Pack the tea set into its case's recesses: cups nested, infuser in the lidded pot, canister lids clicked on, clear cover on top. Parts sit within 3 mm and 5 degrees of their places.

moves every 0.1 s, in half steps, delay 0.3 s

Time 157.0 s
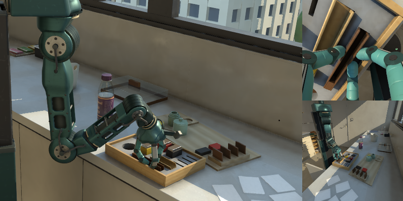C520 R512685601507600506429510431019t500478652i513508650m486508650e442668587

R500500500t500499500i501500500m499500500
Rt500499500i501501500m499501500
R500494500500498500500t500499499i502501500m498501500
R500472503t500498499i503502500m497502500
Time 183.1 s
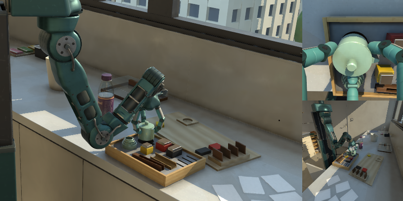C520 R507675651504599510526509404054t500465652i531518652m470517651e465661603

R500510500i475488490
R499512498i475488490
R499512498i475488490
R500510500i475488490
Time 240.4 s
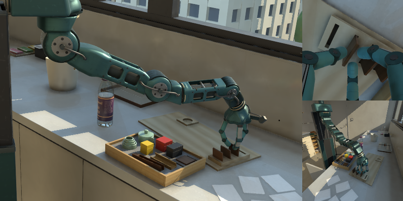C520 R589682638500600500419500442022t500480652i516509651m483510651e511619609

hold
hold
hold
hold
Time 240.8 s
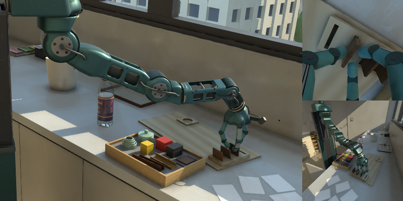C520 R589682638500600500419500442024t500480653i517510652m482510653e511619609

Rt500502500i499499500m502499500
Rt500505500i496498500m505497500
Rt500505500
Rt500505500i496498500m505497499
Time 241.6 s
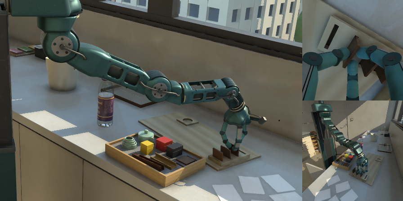C520 R589682638500600500419500442012t500486653i513508652m488507653e511619609

Rt500500499i495497499
Ri494497499
Rt500505498i497498498m504498498
Rt500509496i493496495m510494495
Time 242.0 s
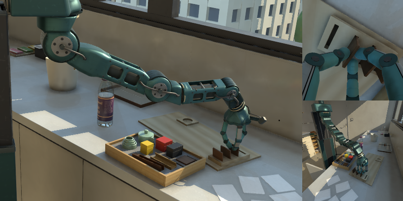C520 R589682638500600500419500442010t500486653i510506653m489507653e511619609

Rt500513494i489493492m514492492
Rt500513494i488492492
Rt500514493i489493493m509494495
Rt500513494i490493494
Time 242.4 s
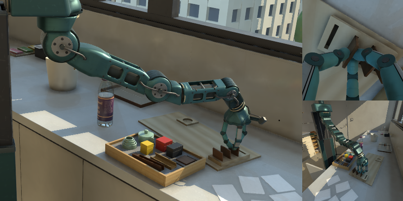C520 R589682638500600500419500442005t500486653i508504652m492505651e511619609

Ri491493494m508495495
Ri491493494m508494495
Ri491493494m508494495
R500498500i491492494m507494495
R499478498t500513493i491492494m507494495
R496452498i492492494m507494495
R482434491500498500500i492492494m507493495
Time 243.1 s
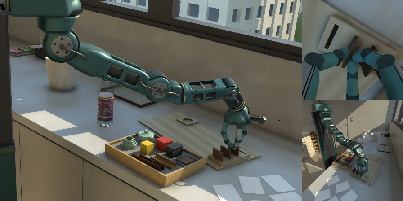C520 R589682638500600500419500442003t500486653i507504651m493504651e511619609

R465430479500496500500i492491494m507493495
R446440469500494500500i492491494m507493495
R425462458503492500500i493491494m506493495
R409486448503490500500i493491494m506493495
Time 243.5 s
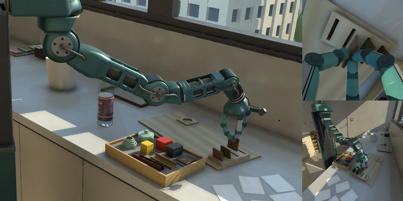C520 R587672637501600500419501441003t500486653i507504651m493504651e510622609

R400502444500490500500t500514493i493490494m506493495
R400510444500490500500i493490494m506493496
R400514444501490502500i493490494m506493496
R402516446501492502500i494490494m505493496
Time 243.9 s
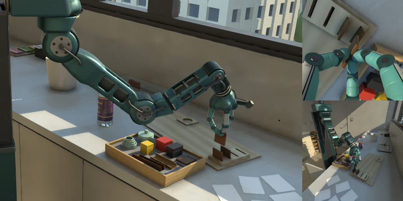C520 R568665626503600501423503436003t500486653i506504651m493504651e497641601

R409520448500492500500i494490495m505493496
R421522456500494500500i494490495m505493496
R442526467501496502500i494490495m505493496
R464524481i494490494m505493496
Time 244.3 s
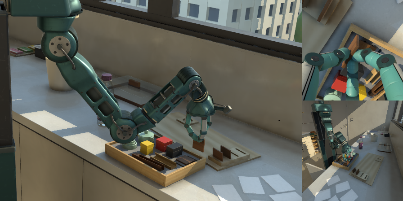C520 R548668615504600502428505431003t500487653i507504651m493504651e483654594

R485514491i494489495m505493497
R496504498498498501500i494489495m504493497
Ri495490495m504492497
R501500502i494489494m504492496
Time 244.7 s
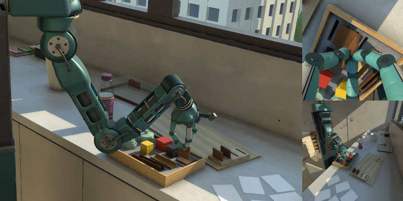C520 R539672610504600503429505430003t500487653i507504651m493504651e475659591

R501502502i494490494m504492496
R500506500i495490494m504492496
R500510500502500499500i495490495m504492497
R500512500i495490495m503492496
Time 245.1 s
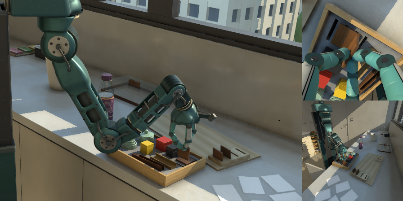C520 R539672610503600503429504429003t500486653i507504651m493504651e475659591

R500512500i495490495m503492496
R500512500t501515492i494490495m503492496
R500512500i495490495m503492497
R500500500i495490495m503492497
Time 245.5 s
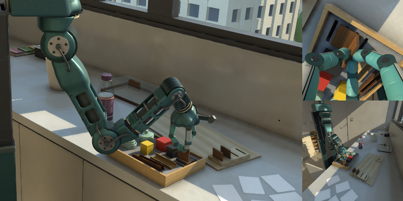C520 R539675611504600503429505429003t500487653i507504651m493504651e474660591

Ri494490495m503491497
Rt501515492i495490495m503491497
Rt501515492i495490495m503491497
Rt501515492i495490495m503491497
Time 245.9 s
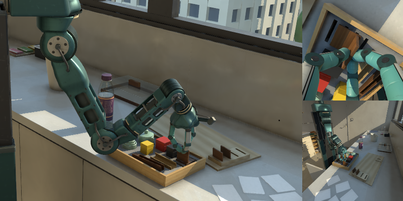C520 R539675611504600503429505429003t500487653i507504651m493504651e473660591

Ri495490496m503491497
Ri495491496m503491497
R500504500t501515492i495491495m503491496
R500508500t501515492i495490495m503491497
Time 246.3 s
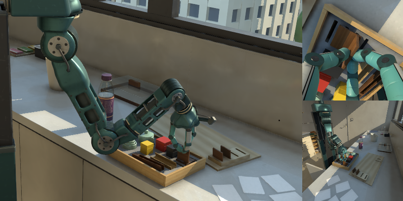C520 R539675611504600503429505429003t500487653i507504651m493504651e473660591

R500510500t501515492i495490495m503491497
R500514500t501515492i495491496m502491497
R500520500t501515492i495491496m502491497
R501500502i495491496m503491497
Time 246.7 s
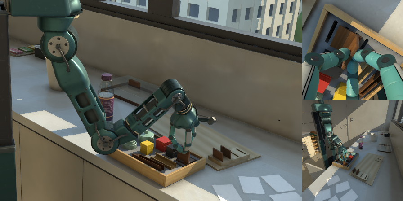C520 R539675611504600503429506429003t500487653i506504651m493504651e473660591

Rt501515492i495490495m503491497
Rt501515492i495490495m503491497
R499500498t501515492i495490495m503491496
Rt501515492i495490495m503491496
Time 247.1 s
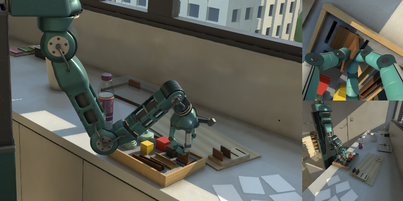C520 R540676611504600503429505429003t500487653i507504651m493504651e473660591

Rt501515492i495490495m503491496
R500502500t501515492i495490495m503491496
R500506500t501515492i495490495m503491497
R500510500t501515492i495490495m503491497
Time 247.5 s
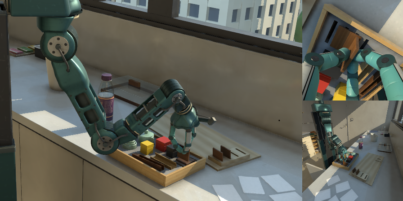C520 R539676611504600503429505429003t500487653i507504651m493504651e473660591

R497510500t501515492i495490495m503491497
R497512500t501515492i495490495m503491496
R500512500t501515492i495491495m503491496
R500516500t501515492i495491495m503491496
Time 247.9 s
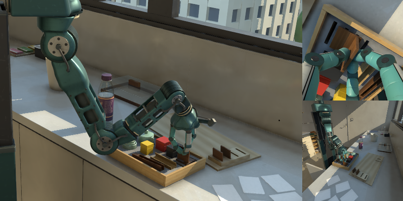C520 R539677611504600503429505429003t500487653i507504651m493504651e472660591

R500522500t501515492i495491495m502491497
R500524500t501515492i495491496m502491497
R500516500t501515492i495491496m502491497
R498514501t501515492i495491496m502491497
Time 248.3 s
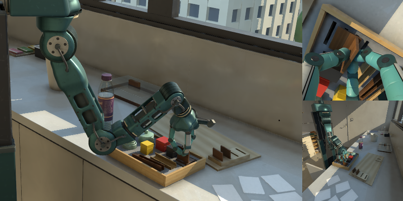C520 R539679611504600503429505429003t500487653i506504651m493504651e471661591

R498512501t501515492i495491495m503491497
Rt501515492i495491495m503491497
Rt501515492i495491495m503491497
Rt501515492i495491496m503491497
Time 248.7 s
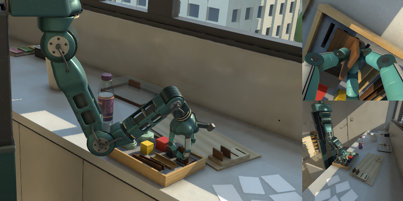C520 R539682611504600503429505429003t500487653i507504651m493504651e470661591

Rt501515492i495491496m503491497
R500488500i495491496m503491497
R500456500t501515492i495491495m503491496
R500442500t501515492i495491495m503491496
R500462500t501515492i495491495m503491496
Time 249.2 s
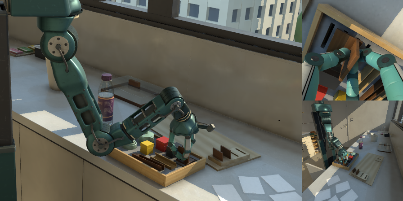C520 R539682611504600503429505429003t500487653i507504651m493504651e470661591

Ri495491496m503491497
Ri495491496m503491497
R500500500i495491496m503491497
R501488502t501515492i495491495m503491496
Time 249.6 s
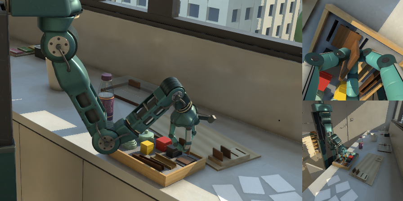C520 R539673611504600503429505429003t500487653i507504651m493504651e474659591

R505462506t501515492i495491495m503491496
R517450525503500497500t501515492i495491495m503491496
R540462555506502495500t501515492i495491495m503491496
R556488578508504494500t501515492i495491495m503491496
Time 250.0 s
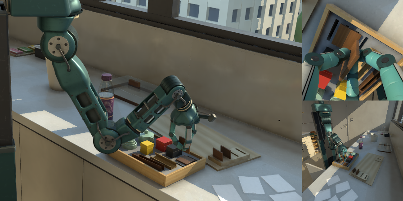C520 R539670611504600503429505429003t500487653i507504651m493504651e476658592

R562516589509506492500i495491496m503491497
R558540584509508492500i495491496m503491497
R551556572508508494500i495491496m503491497
R542558558506506495500t501515492i495491495m503491496
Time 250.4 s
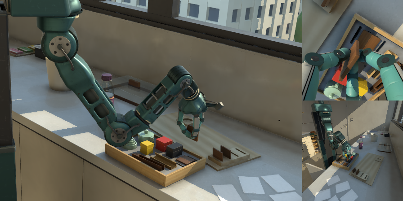C520 R550667625508599508428511432003t500487653i507504651m493504651e483654598

R533548543506504495500t501515492i495491495m503491496
R520532528505504496500t501515492i495491495m503491496
Rt501515492i495491495m503491496
R501504502i495491496m503491497
